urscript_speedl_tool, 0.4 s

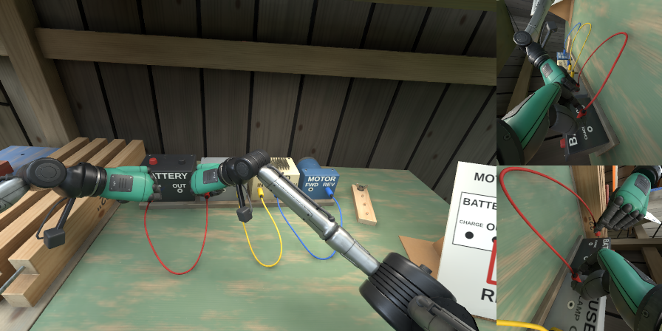R -93 396 495, -7 78 62, -99 0 -11, 1, tips 17 36 124, 16 59 125, 7 45 63, -10 43 56, -22 41 51. L -225 365 432, -1 72 69, -100 4 -6, 4, tips 15 -34 124, 16 -60 125, 7 -44 65, -10 -42 58, -22 -41 52. Base. Head -18 21. Camera 464, 3 52 86, 100 -6 0

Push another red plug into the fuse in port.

speedl(in_tool([0.007, 0.001, -0.008, 0.00, 0.00, 0.00]), a=5) # right
rq_move(251) # right
set_thumb([-0.005, -0.075, 0.033]) # right
set_index([-0.013, 0.077, 0.037]) # right
set_middle([0.000, 0.000, 0.000]) # right
set_ring([0.000, 0.000, 0.000]) # right
set_little([0.000, 0.000, 0.000]) # right
speedl(in_tool([0.000, 0.000, 0.000, 0.00, 0.00, 0.00]), a=5) # left
rq_move(255) # left
set_thumb([0.000, 0.000, 0.000]) # left
set_index([0.000, 0.000, 0.000]) # left
set_middle([0.000, 0.000, 0.000]) # left
set_ring([0.000, 0.000, 0.000]) # left
set_little([0.000, 0.000, 0.000]) # left
set_base([0.000, 0.000, 0.000])
set_head([0.00, 0.00])
